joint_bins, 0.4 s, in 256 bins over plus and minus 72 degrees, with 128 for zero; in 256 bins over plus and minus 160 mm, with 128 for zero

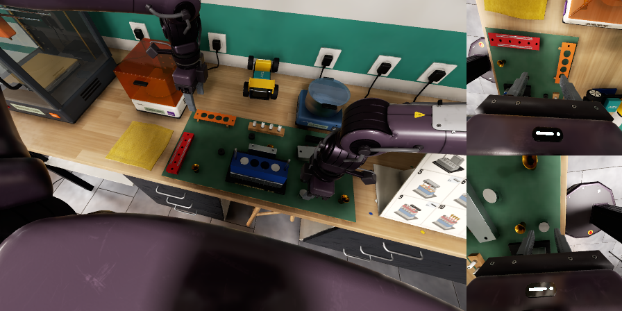R joints 112 38 -124 125 -64 2 83, 367 -147 834, 0 0 -100, -100 1 0, 40. L joints 125 36 -130 92 -71 27 51, 531 239 946, 0 0 -100, 100 0 0, 66. Torso joints 664. Base. Camera 121 17 1359, 50 13 -86, 24 -97 0

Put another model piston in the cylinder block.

125 127 127 126 130 125 127 94 128 128 128 128 128 128 128 154 128 128 128 128
